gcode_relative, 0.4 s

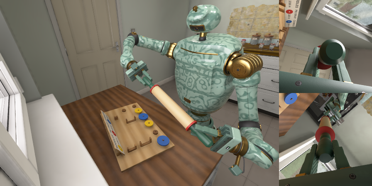R 488 13 255, -6 95 -30, -89 9 45, 28. L 468 310 161, 65 -73 22, 1 30 95, 25. Base. Camera 807 528 520, -41 -78 -48, -87 49 -5

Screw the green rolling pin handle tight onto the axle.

T1 G91 G1 X-0.3 Y0.4 Z-1.9 A-9.8 B42.6 C-17.8 S1.2
T2 G91 G1 X0.0 Y0.0 Z0.0 A0.0 B0.0 C0.0 S0.9
